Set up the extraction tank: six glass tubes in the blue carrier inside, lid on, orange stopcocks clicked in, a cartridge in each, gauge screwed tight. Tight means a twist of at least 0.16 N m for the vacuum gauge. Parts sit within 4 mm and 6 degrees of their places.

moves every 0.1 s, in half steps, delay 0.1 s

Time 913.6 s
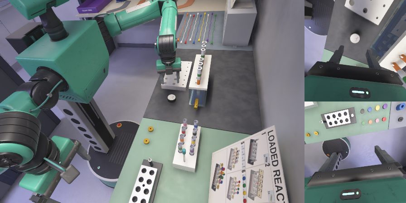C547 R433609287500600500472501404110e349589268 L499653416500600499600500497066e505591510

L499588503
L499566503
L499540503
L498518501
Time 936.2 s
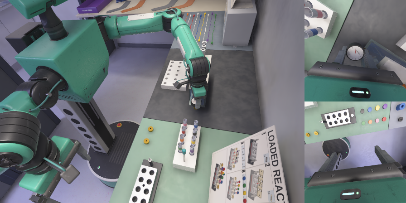C547 R433609287500600500472501404110e349590268 L528664390500600499505501600049e509599482

L499498503500596500500
L499498503500600500500
L499498503500600500500
L499498503499600498500
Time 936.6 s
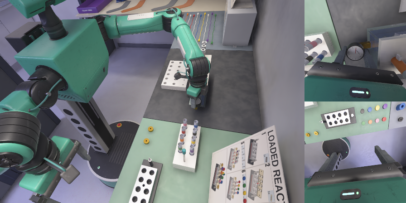C547 R433609287500600500472501404110e349590268 L528664390500600500565500576049e509599482

L499498503497600499500
L499498503498600501500
L499498503498600501500
L499498503497600499500
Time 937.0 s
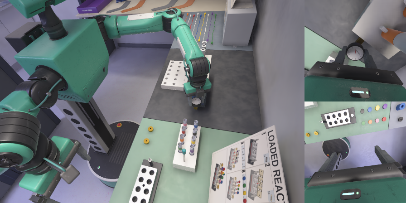C547 R433609287500600500472501404110e349590268 L528665390500600500600500508049e509599482

L499498503498600501500
L499498503498600501500
L499498503498600501500e501494497
L499498503498600501500
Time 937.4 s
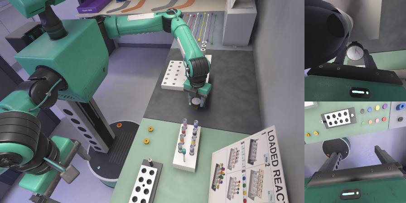C547 R433609287500600500472501404110e349590268 L528665390500600500577500436049e509600482

L499498503498600501500
L499498503498598501500
L499498503498598501500
L499498503498600501500
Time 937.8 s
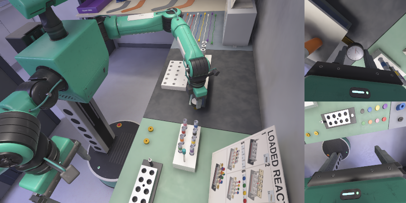C547 R433609287500600500472501404110e349589268 L528665390500600500512500401049e509599482

L499498503498600501500
L499498503498594501500
L499498503498558501500
hold
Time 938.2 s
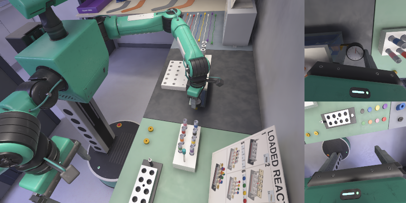C547 R433609287500600500472501404110e349590268 L528665390500600500444500417049e509600482

hold
hold
L499496503498500501515
L499496503498500501509
hold
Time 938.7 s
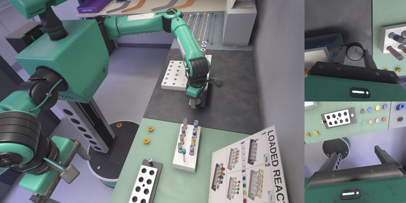C547 R433609287500600500472501404110e349590268 L528665390500600500441500419050e509600482

hold
L497500502500476500500
L497500502500436500500
L497498502500410500500
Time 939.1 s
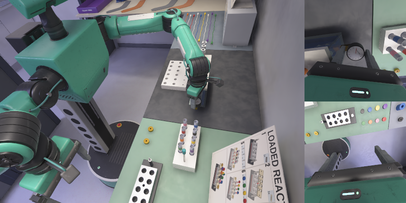C547 R433609287500600500472501404110e349590268 L528664390500600499448499415058e509600482

L498498501500400500500e499496496
L499498503500400500500
L499498503500400500500
L498498504498400501500
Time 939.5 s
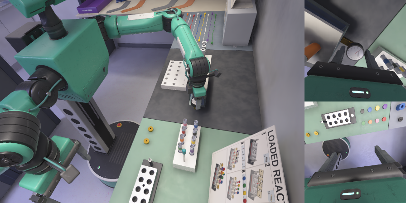C547 R433609287500600500472500404110e350590268 L528664390500600500518500402058e509599482

L498498501498400501500
L498498501500400500500
L498498501500400500500
L498498504500400500500
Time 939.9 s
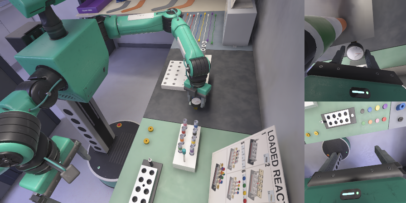C547 R433609287500600500472500404110e350590268 L528665390500600499582500442058e509600482

L498498504500400500500e501492497
L499498503500402500500
L498498501500402500500
L498498501500400500500
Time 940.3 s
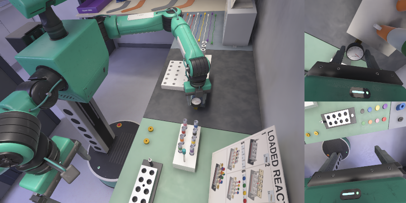C547 R433609287500600500472501404110e349590268 L528664390500600499597500525058e509599482

L499498503500400500500
L499498503500400500500
L498498504500400500500
L497498502500400500500
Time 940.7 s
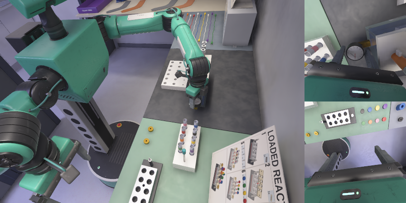C547 R433609287500600500472501404110e349590268 L528665390500600499552501585058e509599482

L498498501500400500500
L498498501500424500500
L499498503500464500500
hold
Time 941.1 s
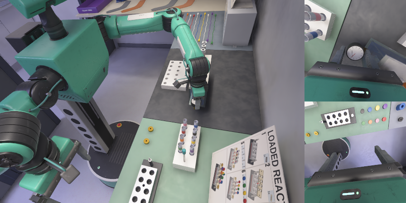C547 R433609287500600500472501404110e349590268 L528664390500600499494501600058e509599482

hold
L498498504500502500460
L498498504500502500460
L499498503500500500460
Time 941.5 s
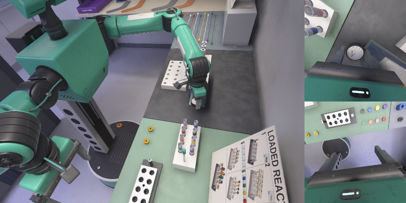C547 R433609287500600500472501404110e349590268 L528664390500600499491501600049e509599482

L499498503500500500490
L499498503500524500490
L499498503500564500490
L499498503500590500500
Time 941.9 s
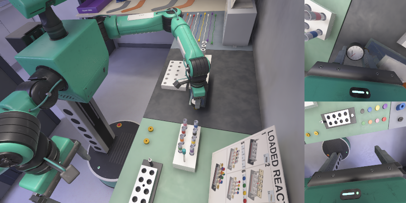C547 R433609287500600500472501404110e349590268 L528664390500600499505501600048e509599482

L499498503500598500500
L499498503500600500500
L499498503500600500500e500496493
L499498503500598500500
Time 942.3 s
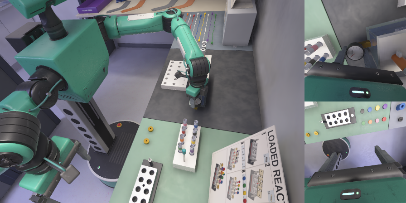C547 R433609287500600500472501404110e349590268 L528665390500600500579500562048e509599482

L499498503498598501500
L499498503498600501500
L499498503498600501500
L499498503498600501500
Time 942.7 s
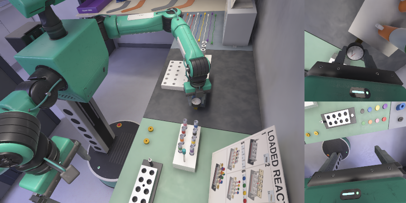C547 R433609287500600500472501404110e350590268 L528665390500600500600500500048e509599482

L499498503498598501500
L499498503498598501500
L499498503498600501500
L499498503498582501500
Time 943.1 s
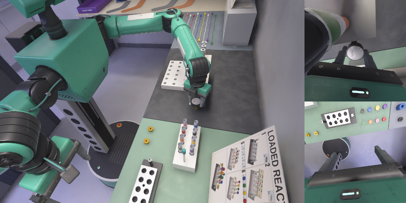C547 R433609287500600500472501404110e350590268 L528665390500600500572500430048e509600482

L499498503498552501500
L499498503498532501500
L499498503498524501500
L499498503500524500500
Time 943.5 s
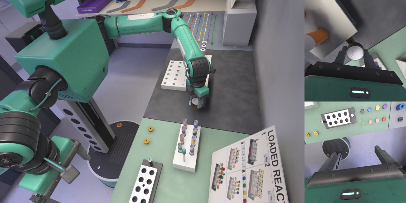C547 R433609287500600500472501404110e350590268 L528665390500600500540500408048e509600482

L499498503500524500500
L499498503498524501500
L499498503500524500500
L499498503500524500500
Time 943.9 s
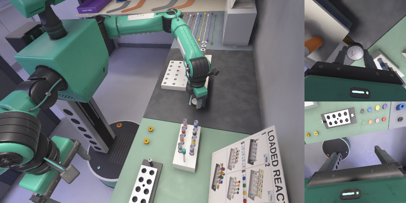C547 R433609287500600500472501404110e350590268 L528665390500600500522500402048e509600482

L499496503500524500500
L499496503500524500500e501492497
L499496503500524500500
L499496503500524500500
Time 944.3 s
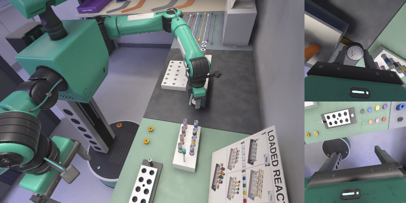C547 R433609287500600501472501404110e349590268 L528665390500600500503500400048e509599482

L499496503500524500500
L499496503500526500500
L499496503500526500500
L499496503500522500500
